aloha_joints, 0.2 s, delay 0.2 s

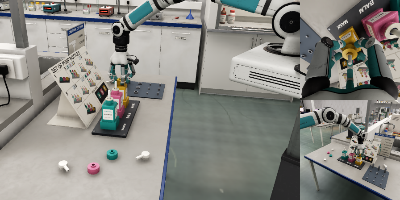R joints -9 69 56 0 54 -27, 751 116 143, 1 0 -100, 81 59 1, 47, tips 0 -32 146, 30 -9 146, 19 26 147, -18 25 146, -31 -10 147. Torso joints 868. Base. Camera -166 1035 633, 56 -71 -42, -77 -63 4
[-0.164, 1.209, 0.977, 0.004, 0.945, -0.467, 0.30, 0.000, -0.032, 0.146, 0.030, -0.009, 0.146, 0.019, 0.026, 0.147, -0.018, 0.025, 0.146, -0.031, -0.010, 0.147, 0.868, 0.000, 0.000, 0.000]

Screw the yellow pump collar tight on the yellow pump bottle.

[-0.164, 1.211, 0.975, 0.004, 0.945, -1.289, 0.30, 0.000, -0.031, 0.146, 0.029, -0.010, 0.146, 0.019, 0.026, 0.147, -0.018, 0.025, 0.146, -0.031, -0.010, 0.147, 0.868, 0.000, 0.000, 0.000]
